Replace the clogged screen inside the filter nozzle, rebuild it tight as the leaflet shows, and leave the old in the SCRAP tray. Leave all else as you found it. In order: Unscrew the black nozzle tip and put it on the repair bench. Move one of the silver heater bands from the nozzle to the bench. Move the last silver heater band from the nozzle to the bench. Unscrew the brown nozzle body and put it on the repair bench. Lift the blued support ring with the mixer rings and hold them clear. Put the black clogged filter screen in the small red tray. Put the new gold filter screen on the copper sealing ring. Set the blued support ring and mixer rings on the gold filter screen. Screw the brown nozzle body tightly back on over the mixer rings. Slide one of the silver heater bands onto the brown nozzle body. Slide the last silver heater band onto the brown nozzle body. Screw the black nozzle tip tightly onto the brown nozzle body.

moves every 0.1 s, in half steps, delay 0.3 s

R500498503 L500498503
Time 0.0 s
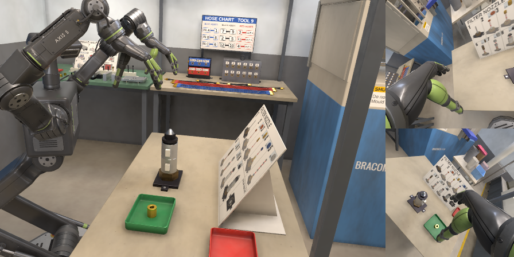C521 R462551465500600500598500522096t515488623i521606624m504606625r487607622l472604602e386552437 L471559563500600500403499477096t515512623i521394624m504394625r487393622l472396602e407540616

hold
Li501500500r500511501l500502501
Li502500500m501500500r500542494l502524507
Li502500500m502500500r502564467l506554496
Lr503552448l507561468
Lr502524456l504538454
Ll502512463
Lr500500495l500500483
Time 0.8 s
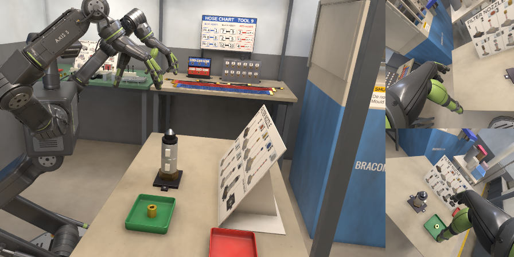C521 R462551465500600500598500522096t515488623i521606624m504606625r487607622l472604602e386552437 L471559563500600500403499477096t515512623i523395624m505394625r488449603l476436606e407540616

Lr500499495l501500494
Lr500499496
Ri501500500r500489501l500498501
Ri502500500m501500500r500458494l502476507
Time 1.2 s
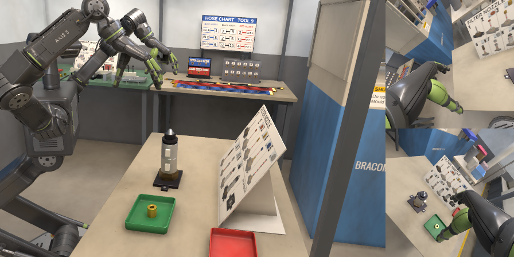C521 R462551465500600500598500522096t515488623i521606624m504606625r487607622l472604602e386552437 L471559563500600500403499477096t515512623i523394624m506394625r490461570l478461561e407540616

Rm502500500r502436467l506446496
Rm502500500r503449447l507439468
Ri501500500r502476456l504462454
Rl502488463
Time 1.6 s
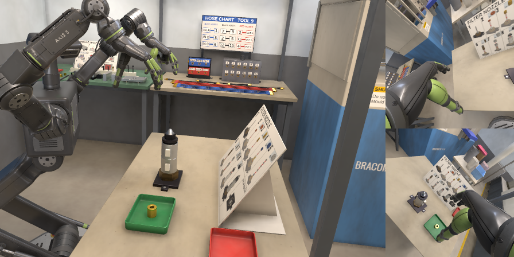C521 R462551465500600500598500522096t515488623i522605624m504606625r487578620l473590608e386552437 L471559563500600500403499477096t515512623i523394624m506394625r490460567l479461559e407540616

Rl500500483
Rr500501495l501500494
R498492501r500500498 L498494501
R498480501r500500498e500484500 L498480501e500482497
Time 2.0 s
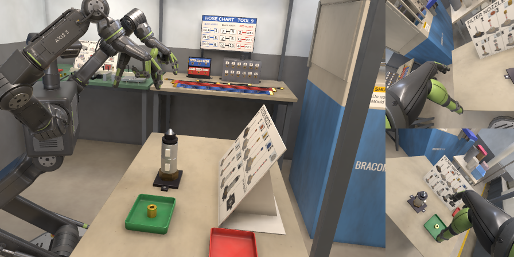C521 R462551465500600500598500522096t515488623i524605624m506606625r490539571l478539563e386552437 L471559563500600500403499477096t515512623i523394624m506394625r490460567l479461559e407540616

R498462504r500500499e499466498 L497464502e500464497
R498450504e500454500 L498450504e500454497
R500444503e502452503 L500446503e500454493
R500450503e501456502 L500450503e500456493
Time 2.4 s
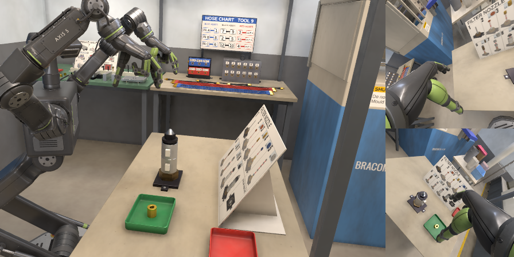C521 R462548465500600500598500522096t515488623i524605624m506606625r490540568l479539559e386548438 L471556563499600500403499477096t515512623i523394624m506394625r490460567l479461559e407537616

R498456501r500500499e500460500 L498456501e500458497
R498460501e500462497 L498460501e500458500
R498468501e500468493 L498468501e502460503
R500482503e500482493 L498484504e502476506
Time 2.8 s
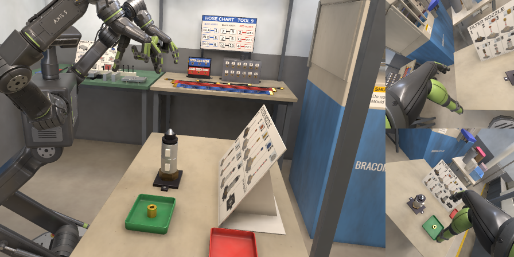C521 R462538465500600500598500522096t515488623i524605624m506606625r490540567l479539559e386538438 L471545563499600500403499477096t515512623i523394624m506394625r490460567l479461559e407527615

hold
hold
hold
hold
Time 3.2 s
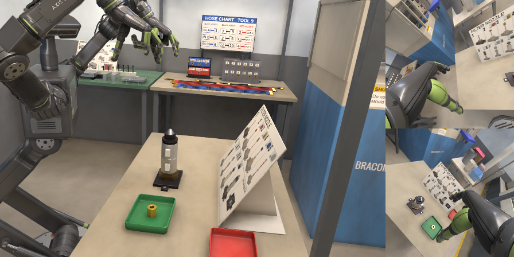C521 R463533465500600500598500522096t515488623i524605624m506606625r490540566l479539559e386533437 L471541563500600500403500477096t515512623i523394624m506394625r490460567l479461559e407522617

hold
B501495496
B504486489
B507476480
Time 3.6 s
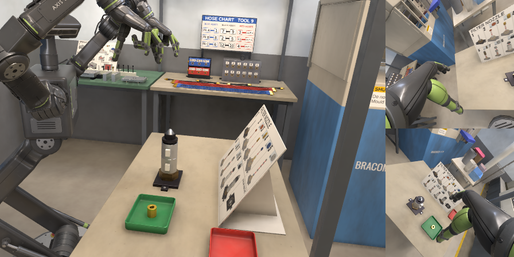C521 R462533465500600500598500522096t515488623i524605624m506606625r490540566l479539559e386533437 L471541563499600500403499477096t515512623i523394624m506394625r490460567l479461559e407522617

B509466472
B511457466
B513451461
B513447458
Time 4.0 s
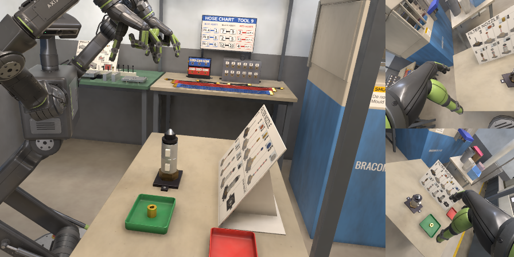C521 R462532456500600499598500518096t515488623i524605624m506606625r490540566l479539559e384533427 L474540553500600499402500481096t515512623i523394624m506394625r490460567l479461559e415522605

R497498503 B513445456
B513446456
B513449458
B512453462
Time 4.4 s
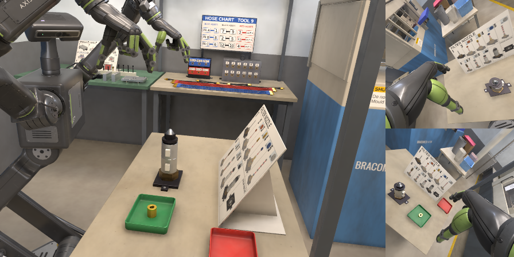C521 R460533423500600500600500506096t515488623i524605624m506606625r490540566l479539559e379533404 L484541518499600500400499493096t515512623i523394624m506394625r490460567l479461559e431522577

B510460468
B508469475
B505479483
B503490492
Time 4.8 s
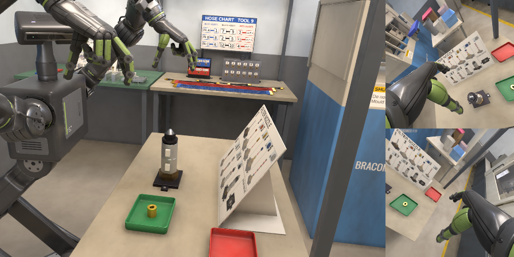C521 R453533391500600500600500494096t515488623i524605624m506606625r490540566l479539559e371533384 L488541483499600500400499505096t515512623i523394624m506394625r490460567l479461559e442522550

hold
hold
hold
hold
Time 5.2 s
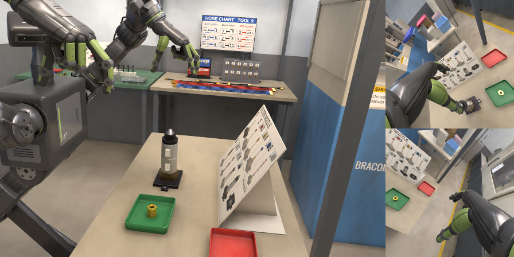C521 R449533380500600500599500490096t515488623i524605624m506606625r490540566l479539559e368533379 L488540470499600500400499509096t515512623i523394624m506394625r490460567l479461559e445522543

hold
hold
hold
hold
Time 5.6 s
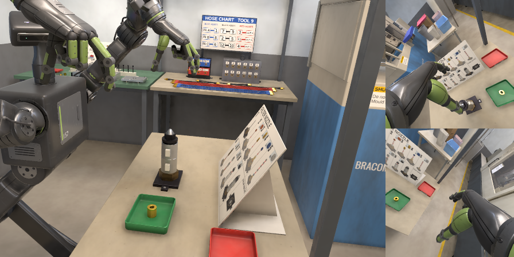C521 R450533381500600500599500490096t515488623i524605624m506606625r490540566l479539559e368533379 L488540471499600500400499509096t515512623i523394624m506394625r490460567l479461559e445522542

hold
hold
E511501
E536502
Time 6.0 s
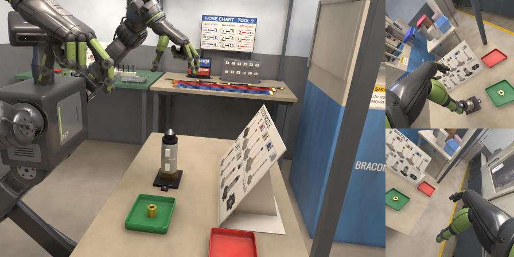C521 R450533381500600500599500490096t515488623i524605624m506606625r490540566l479539559e368533379 L488540471499600500400499509096t515512623i523394624m506394625r490460567l479461559e445522542

E570505
E602507
E624508
E631508
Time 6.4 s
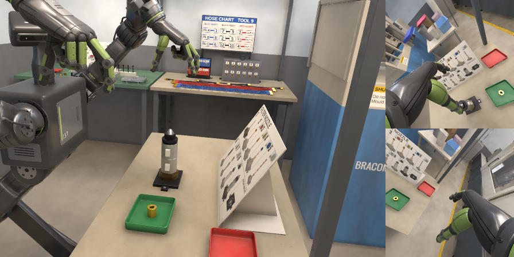C521 R450533381500600500599500490096t515488623i524605624m506606625r490540566l479539559e368533379 L488540471499600500400499509096t515512623i523394624m506394625r490460567l479461559e445522542

E623508
E599507
E564504
hold
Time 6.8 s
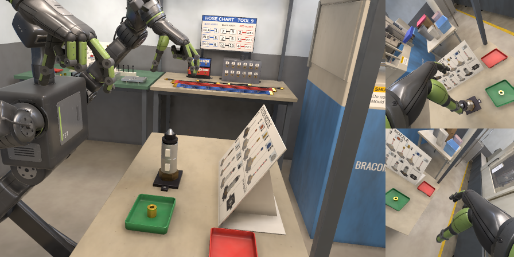C521 R450533381500600500599500490096t515488623i524605624m506606625r490540566l479539559e368533379 L488540471499600500400499509096t515512623i523394624m506394625r490460567l479461559e445522542

hold
hold
hold
hold
